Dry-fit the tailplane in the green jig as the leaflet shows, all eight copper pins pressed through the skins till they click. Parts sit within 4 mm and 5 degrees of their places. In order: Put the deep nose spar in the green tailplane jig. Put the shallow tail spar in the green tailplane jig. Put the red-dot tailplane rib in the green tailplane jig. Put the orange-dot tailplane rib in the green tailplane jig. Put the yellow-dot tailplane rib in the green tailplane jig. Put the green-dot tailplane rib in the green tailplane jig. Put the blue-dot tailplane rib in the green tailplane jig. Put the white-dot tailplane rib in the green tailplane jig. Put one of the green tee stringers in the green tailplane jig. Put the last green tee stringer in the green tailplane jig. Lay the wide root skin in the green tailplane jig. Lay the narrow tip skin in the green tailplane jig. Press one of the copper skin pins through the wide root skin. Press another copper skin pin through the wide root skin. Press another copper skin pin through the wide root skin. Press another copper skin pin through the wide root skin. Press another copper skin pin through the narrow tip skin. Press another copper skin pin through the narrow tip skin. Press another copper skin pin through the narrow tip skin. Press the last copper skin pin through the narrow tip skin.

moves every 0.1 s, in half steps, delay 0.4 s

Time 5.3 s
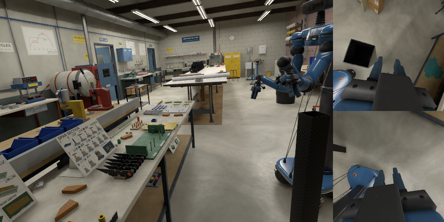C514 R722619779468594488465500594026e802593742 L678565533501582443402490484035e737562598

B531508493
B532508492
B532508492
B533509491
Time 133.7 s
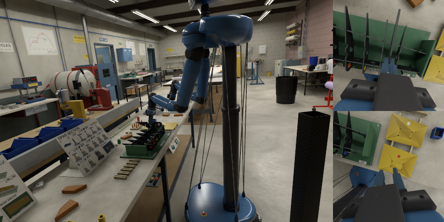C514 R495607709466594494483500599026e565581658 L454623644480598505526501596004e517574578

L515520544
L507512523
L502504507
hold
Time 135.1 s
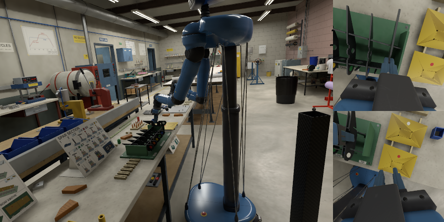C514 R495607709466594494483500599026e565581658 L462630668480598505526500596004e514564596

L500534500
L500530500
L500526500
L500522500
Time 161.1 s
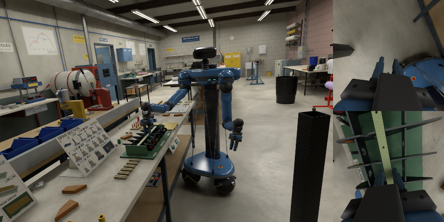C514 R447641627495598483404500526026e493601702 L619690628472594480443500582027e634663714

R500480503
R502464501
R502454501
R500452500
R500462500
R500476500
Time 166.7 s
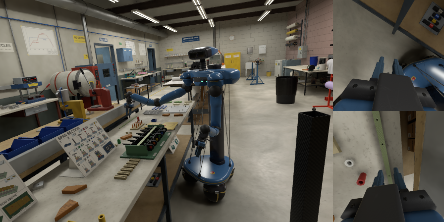C514 R377637793480598506406479525030e463608786 L543690616466594497492500600027e598663683

hold
R497510500
R494524501
R492544501
R490558503
R493562502
R496556502499502502500
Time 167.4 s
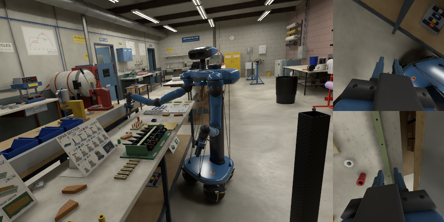C514 R376638793480598506406479526030e463608786 L543690616466594497492500600027e598663683

R497544500
R500532500
R500520500
R500510500
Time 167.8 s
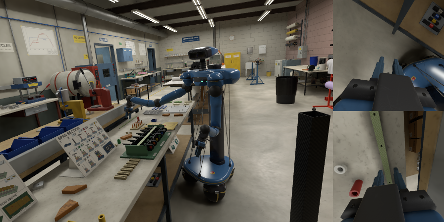C514 R375650793480598506406480526030e464610786 L543690616466594497492500600027e598663683

hold
hold
hold
R500500500
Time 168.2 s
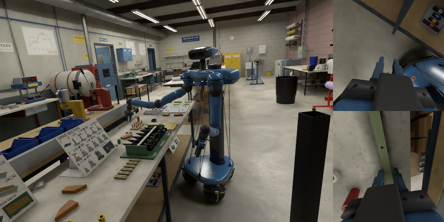C514 R374658793480598506406479527030e465612786 L543690616466594497492500600027e598663683

R500500500500500500470
hold
hold
hold
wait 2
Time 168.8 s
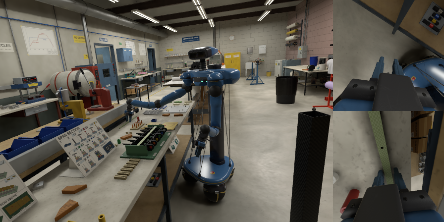C514 R374658793480598506406479527030e465612786 L543690616466594497492500600027e598663683

R503512500
R503504500
R503490500
R502464501
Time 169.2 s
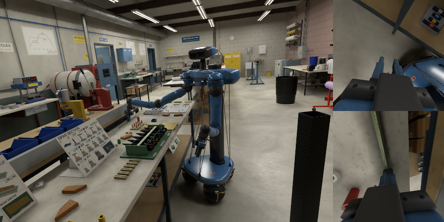C514 R374656793478597506406478526002e465612786 L543690616466594497492500600027e598663683

R500434500
R501418498
R500414500
R500420500
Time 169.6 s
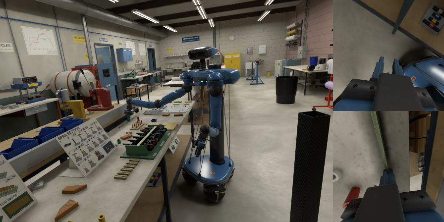C514 R374655793480598506406479527002e465612786 L543690616466594497492500600027e598664683

R500428500
R500446500
R502468501
R502486501
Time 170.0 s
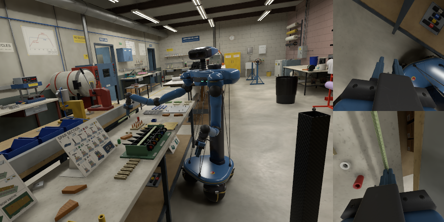C514 R374638793480598506406479526002e462606786 L543690616466594497492500600027e598664683

hold
hold
hold
hold
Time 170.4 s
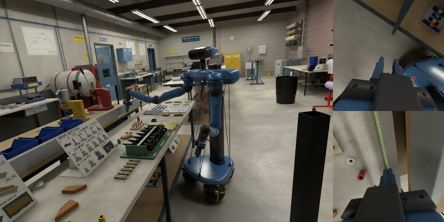C514 R374628793480598506406479526002e460600786 L543690616466594497492500600027e598663683

R500494500 L500496500
R500486500e500486500 L500488500e500488500
R500474500e500474500 L500476500e500474500
R501464498e500462500 L500464500e500464500
R503454500e500456500 L502456501e500460500
R502444501e497450500 L503446500e498458496
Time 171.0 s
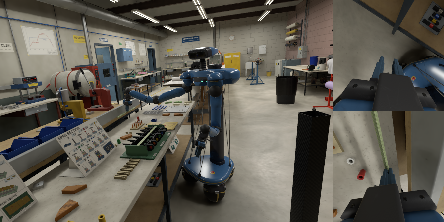C514 R374628793480598506406479526002e460600786 L543689616466594497492500600027e598663683

R500448500e497452500 L501450498e498458496
R500456500e500456500 L500458500e500458500
R500456500e500458500 L500458500e500458500
R502460501e500458500 L500460500e500458500
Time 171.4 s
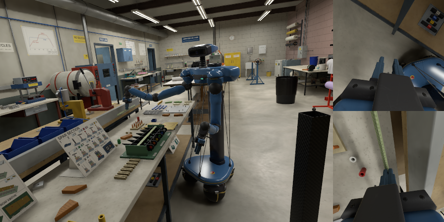C514 R374620793480598506406479526002e460592786 L543682616466594497492500600027e598656683

R502456501e500458500 L500456500e500458500
R501456498e500456500 L502456501e500458500
R501456498e500456500 L502458501e500458500
R500458500e500458500 L502460501e500458500
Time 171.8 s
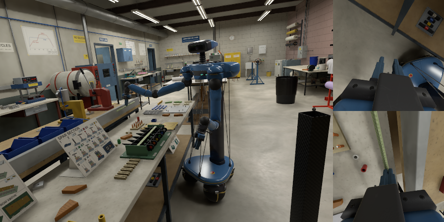C514 R374610793480598506406479526002e460582786 L543672616466594497492500600027e598647683

R502460501e500458500 L500462500e500460500
R502458501e500458500 L500460500e500460500
R500458500e500458500 L500460500e500460500
R500460500e500460500 L500460500e500460500
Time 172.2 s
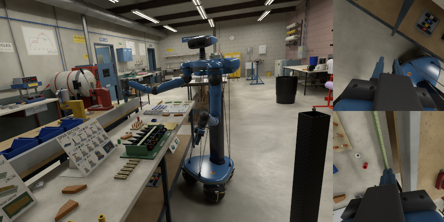C514 R374600793480598506406479526002e460573786 L543662616466594497492500600027e598638683

R501466498e501464498 L500468500e500460503
R501478498e503474500 L500478500e502468504
R500490500
hold
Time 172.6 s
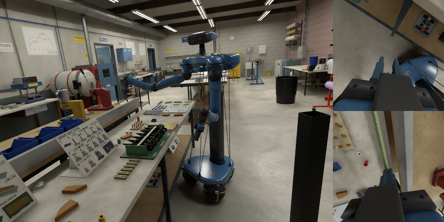C514 R374591793480598506406479526002e460564786 L543653616466594497492500600027e598629683

hold
hold
hold
hold
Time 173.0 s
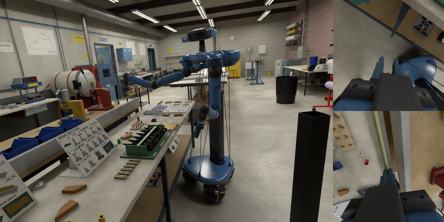C514 R374587793480598506406479526002e460558786 L543649616466594497492500600027e598622683

B499503498
B499508493
B498515487
L504500498 B498521482
R505494496 B497527478
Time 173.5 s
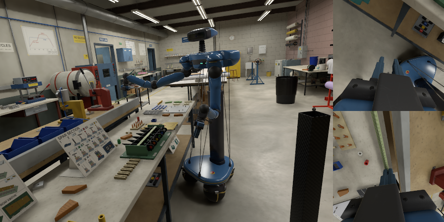C514 R374587793480598506406479526002e460559786 L543649616466594497492500600027e598622683

B496532474
B496537469
B496541465
B496545461
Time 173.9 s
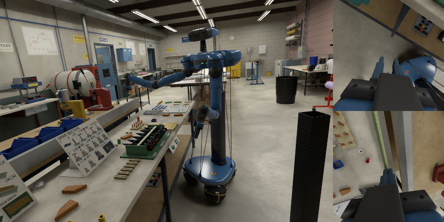C514 R379587797480598506407479530002e465558786 L541648614466594498495501600027e600622678

B495549458
B495554455
B495557452
B495559449
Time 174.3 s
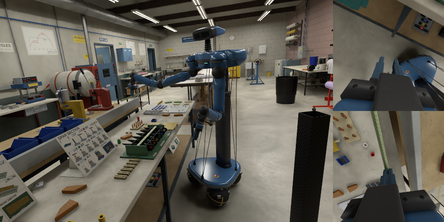C514 R394587803481598508410479538002e479559785 L539648606466594501504500600027e603622665

B495561448
B495563447
B495564446
B494564446
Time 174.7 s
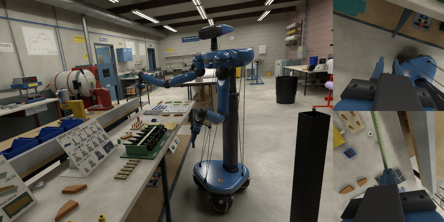C514 R417587810482598511416479550002e498559780 L533648595466594506518501598027e605622645

B494563446
B495563446
B495561448
B495560450
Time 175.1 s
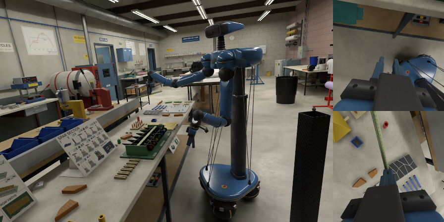C514 R445587814484598513425479563002e520559772 L525649583468594511534500594027e603622621

B495557452
B495554454
B495550457
B495547460
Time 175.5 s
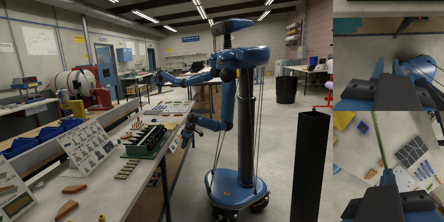C514 R474586814486598516437479575002e541559760 L514648573470594516549500587027e598622597

B496543463
B496538467
B497533472
B497527477
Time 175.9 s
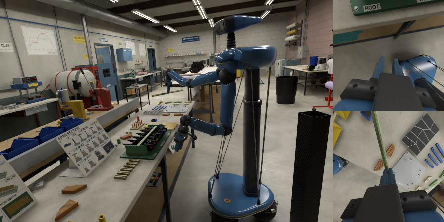C514 R498586809489598518448479583002e557559747 L504649565473594520561500580027e590622578

B497521482
B498516487
B499510491
hold
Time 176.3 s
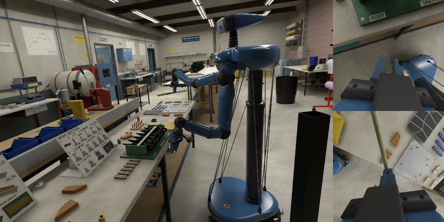C514 R515586804491598519457479588002e567559736 L496649561475594523568500573027e583622565

hold
hold
hold
hold
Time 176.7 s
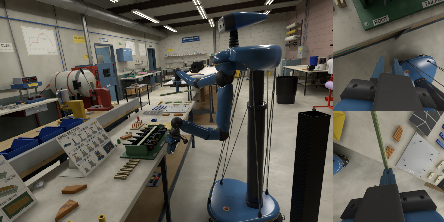C514 R522586802491598519461479589002e571559731 L492649559476594524572500570027e579622559

hold
hold
hold
hold
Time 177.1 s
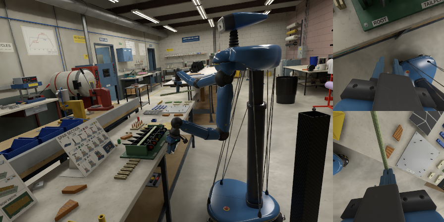C514 R522587803491598519461479590002e571559731 L492649560476594524572500570027e579622559

R494500491503500502500 L496490509502498501505
R487502478508498506500 L488478519504494501500
R473506457517496511500 L476460532507486500500
R462508438524494515500 L465444546512482501500
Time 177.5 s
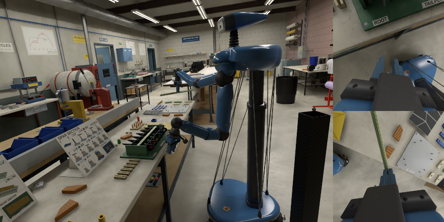C514 R522586802491598519461479589002e571559731 L492649559476594524572500570027e579622559

R456510426525492519500 L458432559514480501500
R452510421527492521500 L456428565516476502500
R451510420530492520500 L456424565516476502500
R452510418530492520500 L454424563516476502500
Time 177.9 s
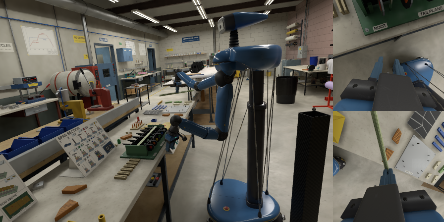C514 R519587797487596526461471587002e571568727 L489644564474593525568499574032e576622559

R452510418530492523500 L454424563516476502500
R449508418530492523500 L454426563516476502500
R450508417530492520500 L453424565516476502500
R452508418530492520500 L453424565516476502500
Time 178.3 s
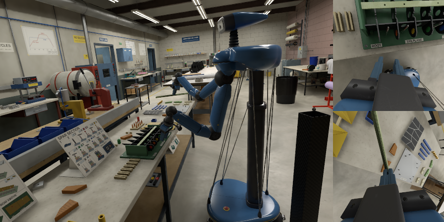C514 R508590780471585544462448576002e571588711 L480628577468590530554491584032e565620560

R452508418530492523500 L456424565516478502500
R451508415530492523500 L457424563516478502500
R453506414529492522500 L454424563516476502500
R453506414529492522500 L454426563516476502500
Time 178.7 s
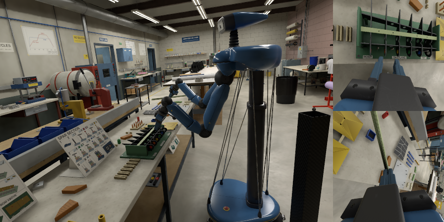C514 R497592762456567559468426559002e575603693 L470612591461586534538481591032e551616564

R453506414531492521500 L460430565514476501500
R453506414531492521500 L467438570514476498500
R454506415530492520500 L483454578513476492500
R454506415529492522500 L502472587510476487500
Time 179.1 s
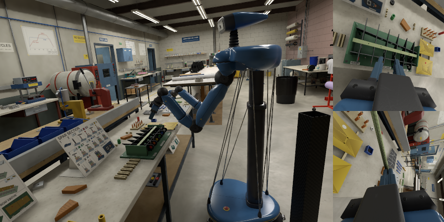C514 R487594744443544569479411539002e582611678 L460595605454581536522471593032e537608572

R455506413530492523500 L516488595508474483500
R457506412531492521500 L525498599507474480500
R455506411530492520500 L528502602507476480500
R457504412530492520500 L528502602507476480500
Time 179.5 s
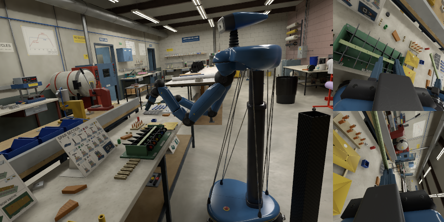C514 R476595725434518573492402517002e588615668 L453582621449579535503461592032e528599582

R459502416529492522500 L529500600507474480500
R464504425525492519500 L529500600507474480500
R474500445519494515500 L528500602509476479500
R485498466511496508500 L528500602509476479500
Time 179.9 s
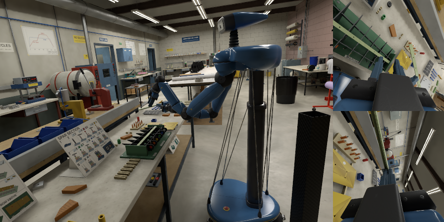C514 R466597706429490570508400494002e587615662 L457581643454584530480457588032e528592597

R494498485 L530500603507476480500
R499498494502500501500 L531500601507476480500
L529498595507476480500
L525498587506478482500
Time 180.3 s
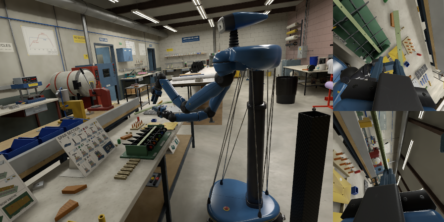C514 R458598689428468562522405477002e580612658 L463582665463589527457458580032e529583610

L517500561507486488500
L509500537505492494500
R500498500 L504498515502496497500
L502498504
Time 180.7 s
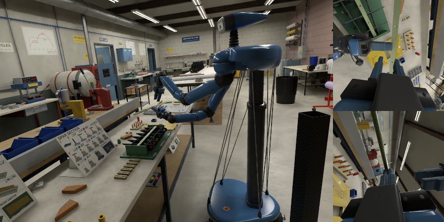C514 R457598687429466561524406475002e579611658 L470582687472593524437463568032e531570622

hold
hold
hold
hold
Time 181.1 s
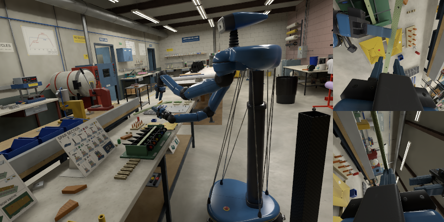C514 R457598688429466561524406475002e579611658 L472582697476594525429466561032e531563627

hold
L496508502
L494520505501498498500
L487536510
L483546512
L485548514
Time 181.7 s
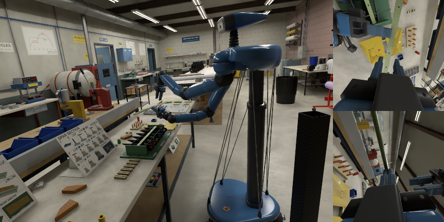C514 R457598688429466561524406475002e579611658 L472582697476594525429466561032e531563627

L489542512
L493532510
L495524506
L498514503
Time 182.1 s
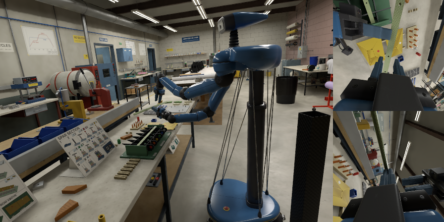C514 R457598688429466561523406475002e579611658 L469589699477594525428466561032e531562626

L499508502
hold
hold
hold
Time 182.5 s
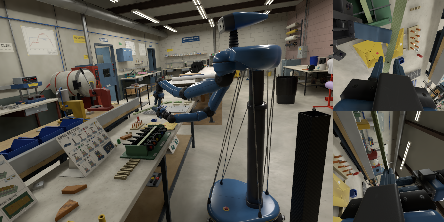C514 R457598688429466561523406475002e579611658 L467597701477594525428466561032e530562627

hold
hold
L500498500500500500468
hold
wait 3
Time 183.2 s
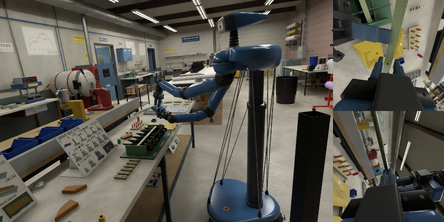C514 R457598688429466561524406475002e579611658 L467598701477594525428466561032e530562627

hold
hold
hold
hold
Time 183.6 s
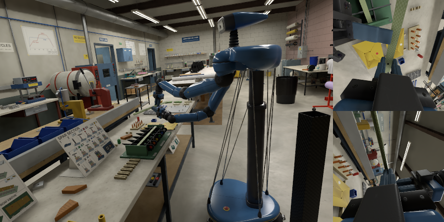C514 R457598688428466561524406475002e579611658 L467598701477594525428466561019e530561627

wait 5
R501500498500500500514
hold
hold
R503498500
hold
L501500498
hold
hold
R502500497
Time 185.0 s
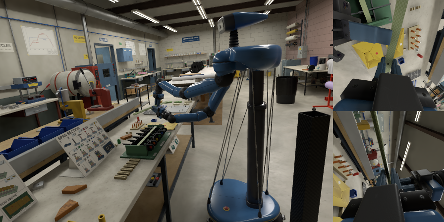C514 R457598688428466561524406475016e579611658 L467598702477594525428466561019e530561627

R506502495
R518508486
R533514473
R549522462
R559528459498500496500
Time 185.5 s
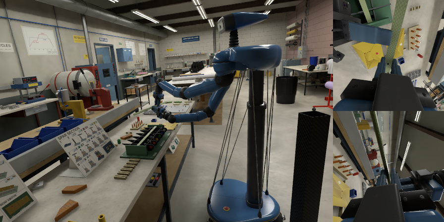C514 R458598687428466561524406475016e579611658 L467599701477594525428466561019e530562627

R559530472494498491500 L500500493500498500500
R552528494491494483500 L499506484498496499500
R544528515485492476500 L497520465496492495500
R538526529483490472500 L494532442493488492500
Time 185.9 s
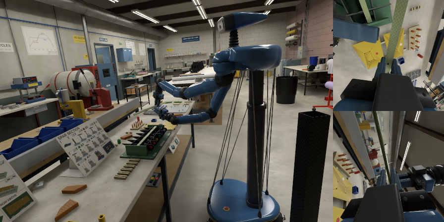C514 R464601682428466561523406475016e585614656 L467599701477594525428466561019e530562627

R535526534483490469500 L491542426493486490500
R536526535483490469500 L490548417493484490500
R536526535483490469500 L491550413491482488500
R537526533483490469500 L492550411490482487500
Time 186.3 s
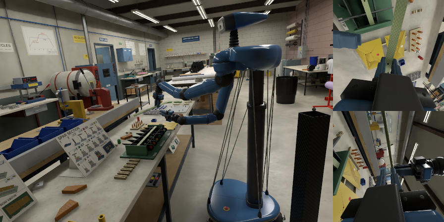C514 R476608680423480560512402483016e600620657 L467601698478595524426468559019e530565625

R539526535483490469500 L491548413490482487500
R539528535481490468500 L491550413491482488500
R537526533481490468500 L491550413491482488500
R539526532483488469500 L492550411490482487500
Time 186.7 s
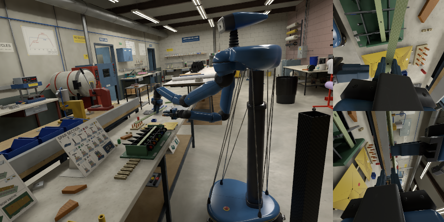C514 R484614688416506554490401496016e612622661 L465611680483597516417477550019e529576616

R539526532483488469500 L493546417491482488500
R540526533481490468500 L494542422492484491500
R541524531481490468500 L494534438492488491500
R541524531483490469500 L497524458495492494500
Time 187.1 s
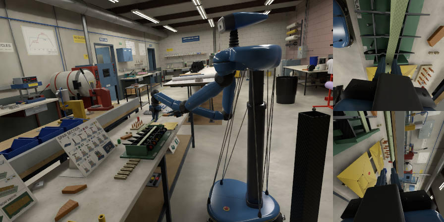C514 R492620695417532545467406507016e617622662 L463622661491599508409489539019e528584607

R540524530483490469500 L500512477497494498500
R538522529483490472500
R532516524487492478500 L498498499
R521510516491496486500
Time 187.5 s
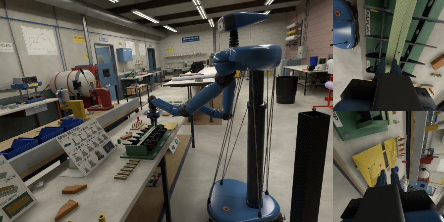C514 R501625702424556532446418516016e617622663 L461632644499600501404498529019e527589600

R511504508494498491500 L500498500
hold
hold
R501500498
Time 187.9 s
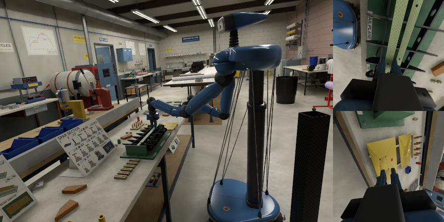C514 R509630709435574519429432520016e612622666 L461633641500600500403500526019e527590598

hold
hold
hold
hold
